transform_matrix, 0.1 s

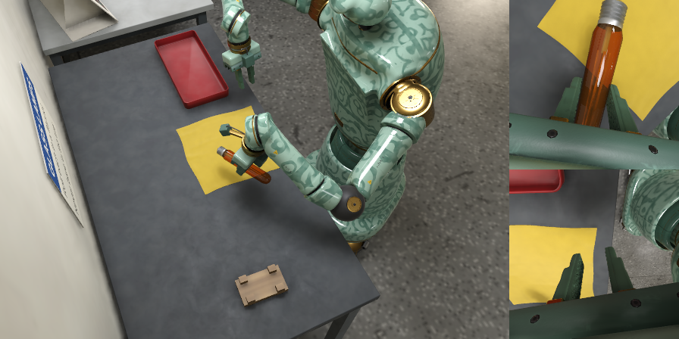R 443 -145 108, -6 21 -98, -97 -24 1, 30. L 566 141 86, 12 -22 -97, -87 -50 1, 33. Base. Camera 834 832 1149, -22 -52 -82, -92 39 0
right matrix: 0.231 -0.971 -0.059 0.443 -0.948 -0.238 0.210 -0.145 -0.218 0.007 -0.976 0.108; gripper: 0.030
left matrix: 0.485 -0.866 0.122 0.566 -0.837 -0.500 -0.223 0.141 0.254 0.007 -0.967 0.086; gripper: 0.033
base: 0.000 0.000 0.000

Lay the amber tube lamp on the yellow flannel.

right matrix: 0.046 -0.999 -0.023 0.442 -0.968 -0.050 0.248 -0.144 -0.249 0.011 -0.969 0.099
left matrix: 0.332 -0.940 0.081 0.550 -0.909 -0.341 -0.241 0.088 0.254 0.007 -0.967 0.086; gripper: 0.028
